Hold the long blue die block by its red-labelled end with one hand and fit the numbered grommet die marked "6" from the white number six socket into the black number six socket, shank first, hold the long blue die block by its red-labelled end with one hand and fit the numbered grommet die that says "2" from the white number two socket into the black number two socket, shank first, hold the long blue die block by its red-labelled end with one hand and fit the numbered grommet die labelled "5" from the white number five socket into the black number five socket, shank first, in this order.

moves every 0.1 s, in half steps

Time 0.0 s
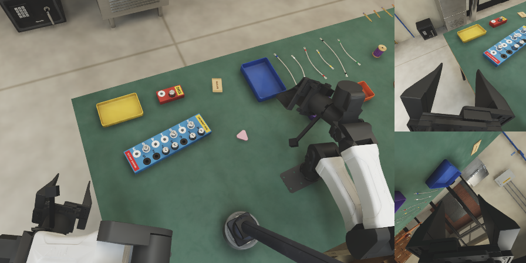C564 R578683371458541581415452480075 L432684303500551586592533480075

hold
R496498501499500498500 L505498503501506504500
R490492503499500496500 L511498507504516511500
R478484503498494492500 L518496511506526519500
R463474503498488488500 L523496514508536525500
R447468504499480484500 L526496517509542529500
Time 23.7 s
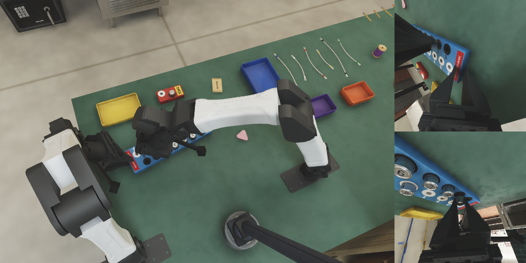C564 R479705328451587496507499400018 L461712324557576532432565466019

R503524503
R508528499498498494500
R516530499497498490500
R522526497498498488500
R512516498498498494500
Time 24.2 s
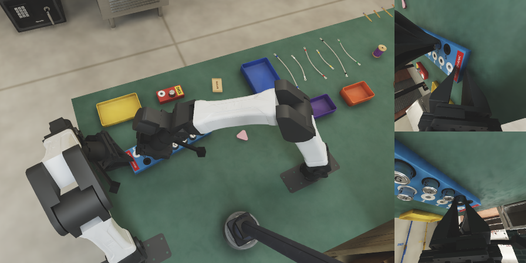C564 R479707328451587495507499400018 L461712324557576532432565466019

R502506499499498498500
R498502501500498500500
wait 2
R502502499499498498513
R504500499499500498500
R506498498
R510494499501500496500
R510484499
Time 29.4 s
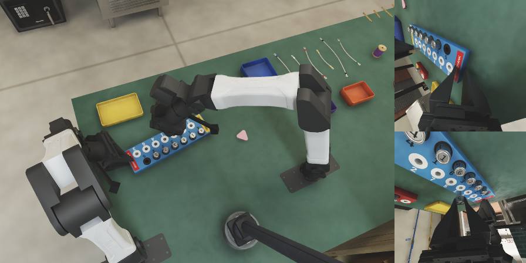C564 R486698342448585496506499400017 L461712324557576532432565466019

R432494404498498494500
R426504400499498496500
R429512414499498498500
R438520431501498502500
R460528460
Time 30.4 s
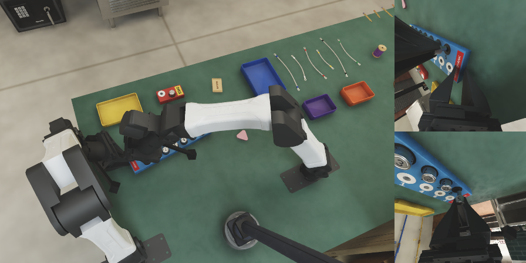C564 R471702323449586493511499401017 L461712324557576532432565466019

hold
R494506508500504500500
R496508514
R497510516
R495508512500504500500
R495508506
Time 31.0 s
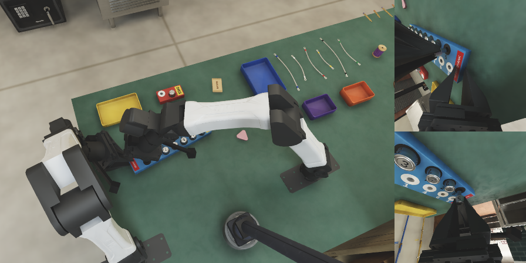C564 R471703325449586494510498400017 L461712324557576532432565466019

R495510504
R494510502500502500500
R494510502
R494514502499502498500
R496518501501502497500
hold
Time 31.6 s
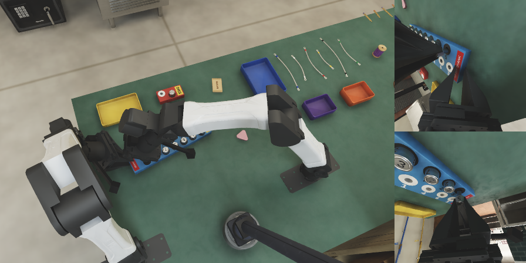C564 R471704324449586493510498401017 L461712324557576532432565466019

hold
R498504501503500501500
R496494495503498503500
R496492495504498505500
hold
R495498497
R496500499
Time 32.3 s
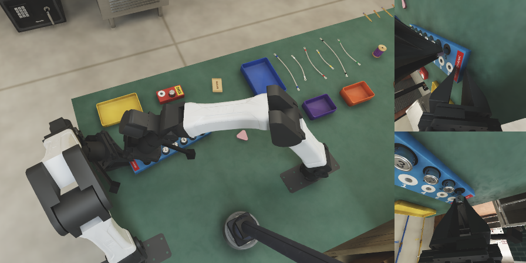C564 R471703324448585494510499401017 L461712324557576532432565466019

R496504499
R496508499
R500514500500498500500
R504518499501498497500
R504520499501498496500
R504518499
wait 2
R507504496499496496500
R508494491
R508492491497494499500
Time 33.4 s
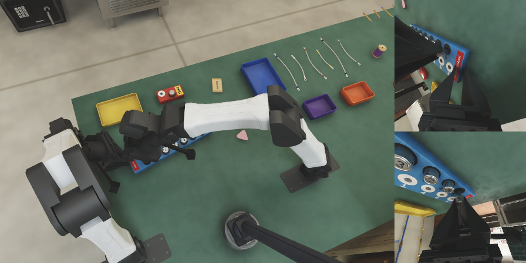C564 R471703324448585494511499401017 L461712324557576532432565466019

R506494492
R501498496498496501500
R497502497
R497504497501498502500
R497508497
R501514497500498500500
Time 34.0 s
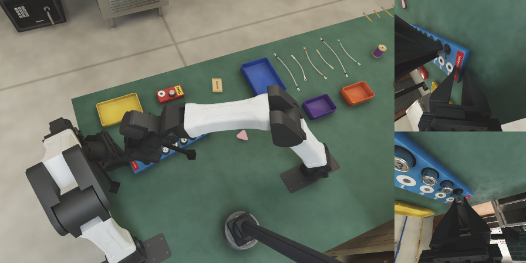C564 R471703323449585493512498401017 L461712324557576532432565466019

R504518499499498498500
R504520499
R504518499
hold
R504516499501498496500
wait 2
R506508505501500496500
R507500510501502496500
R506496511
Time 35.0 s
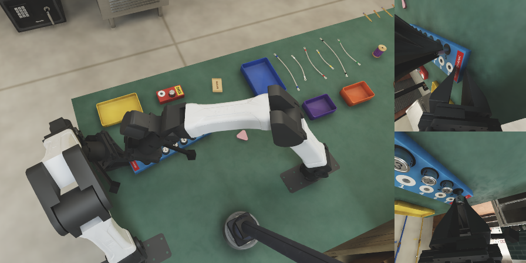C564 R471703323448585493511499401017 L461712324557576532432565466019

R504498507501502497500
R499502504502502499500
R499506503
R497510503
R497512503
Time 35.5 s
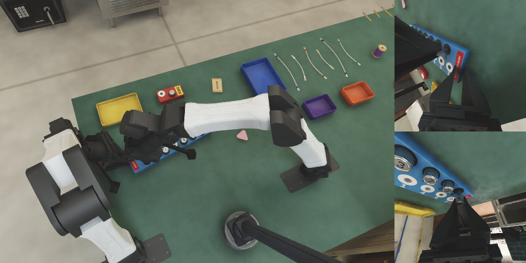C564 R471703324449586493511499401017 L461712324557576532432565466019

R501516504
R505518503501502497500
R507516502
hold
hold
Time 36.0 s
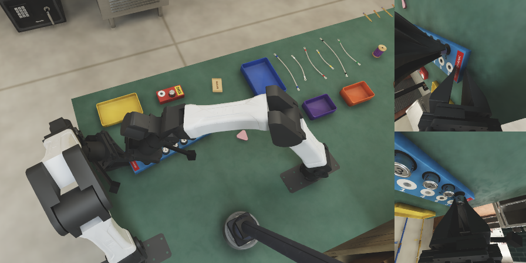C564 R471705324449586494511499401017 L461712324557576532432565466019

hold
R504510499499500498500
R501514497497498499500
R505522496497498497500
R510528497498498494500
R518532496499498490500
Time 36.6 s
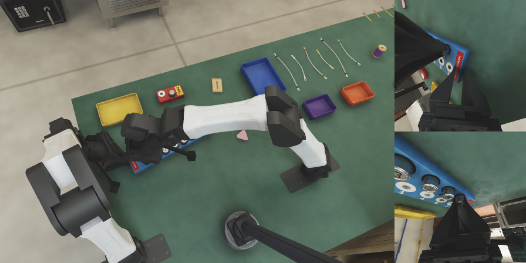C564 R472707324449586494511499401017 L461712324557576532432565466019

R524528497498498488500
R514518498498498492500
R503506497497498499500
R499504496
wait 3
R501504497500500500514 L475526495498504520509
R503500497 L486514496499502509500
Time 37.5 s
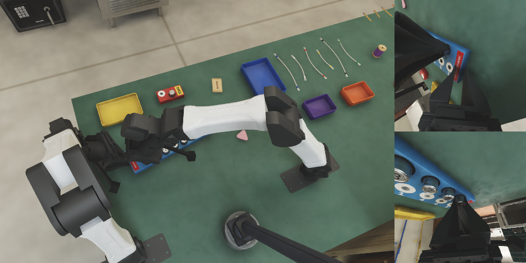C564 R471707324449586493511499401017 L461712324557576532432565466019

R506498498499500498500 L494504495499500503500
R506494500501500497500 L502494493497500499500
R507484502501500496500 L506486492495502497500
R511472503 L508474487
R524458503501498496500 L505458482494502495500
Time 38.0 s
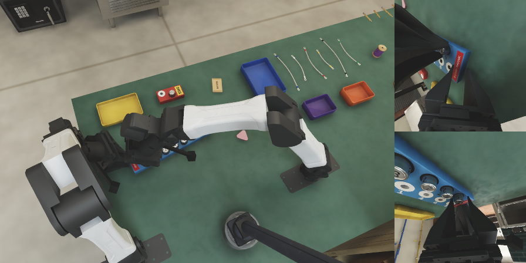C564 R471705323449586493511498401031 L461711324558575532433566466028

R545448504 L502442474495504497500
R573432504 L497426470
R599422507501496497540 L493416464495506497500
R618424507499496498540 L486418462496506499500
R624434509500496500532 L483430461496506499540
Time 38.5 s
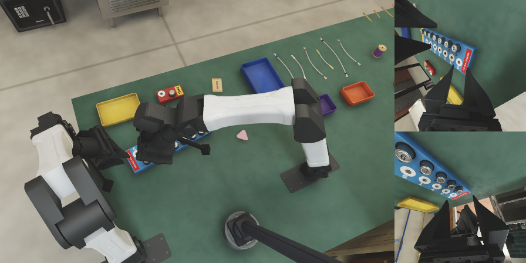C564 R483692324448585493511499401065 L459699322558575532433566467028

R618452509500496500500 L482448462496504499540
R607470508501496502500 L481466466498504501540
R588484506 L483482472498502501523
R566494504500498500500 L485490480
R539496502
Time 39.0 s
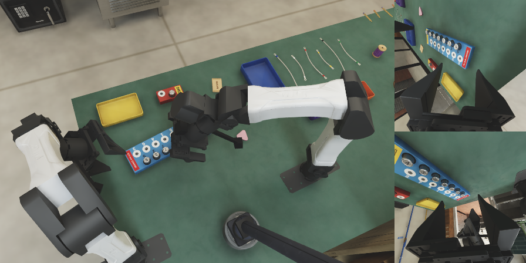C564 R503686326448585493511499401075 L455692317558575532433566466075

L495498491501502502500
L498500494
hold
R499498498
hold
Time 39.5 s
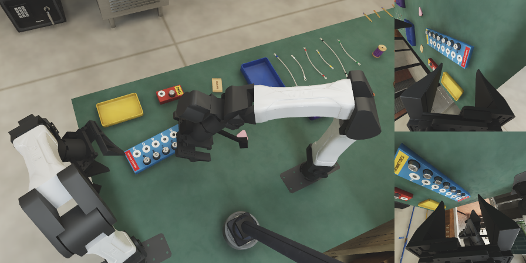C564 R505686326449586493511499401075 L454692317558575532433566467075

hold
hold
hold
hold
hold
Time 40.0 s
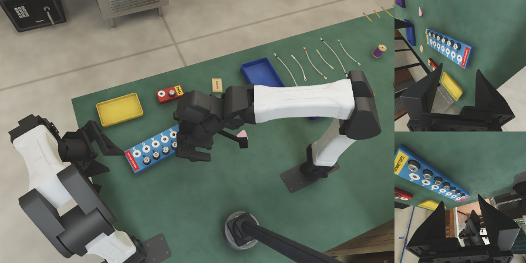C564 R505686326449586493511499401075 L454692317558575532433566467075

done
